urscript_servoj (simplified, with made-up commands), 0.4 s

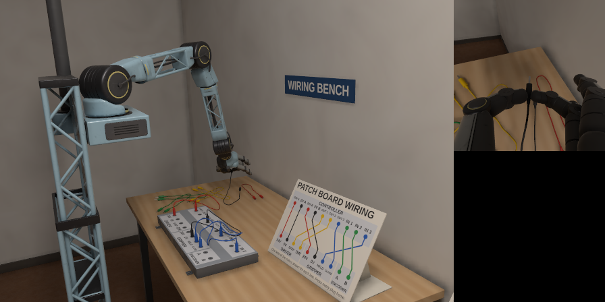R joints -30 76 -2 91 -32 -37 90, 740 473 118, 43 59 -68, 87 -47 15, 5, tips 0 -15 158, 30 94 176, 0 12 160, -30 95 176. Torso joints 826. Base. Camera -149 -1488 765, 39 89 -24, 91 -41 -5
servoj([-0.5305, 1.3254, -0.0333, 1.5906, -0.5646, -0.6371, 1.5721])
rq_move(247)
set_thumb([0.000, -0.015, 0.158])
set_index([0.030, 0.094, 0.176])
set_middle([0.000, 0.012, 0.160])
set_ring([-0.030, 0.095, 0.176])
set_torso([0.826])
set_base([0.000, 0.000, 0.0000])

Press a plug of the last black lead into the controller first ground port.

servoj([-0.5169, 1.0820, -0.0080, 1.7810, -0.6674, -0.4154, 1.6512])
rq_move(255)
set_thumb([0.000, 0.001, 0.147])
set_middle([0.000, -0.012, 0.143])
set_torso([0.825])
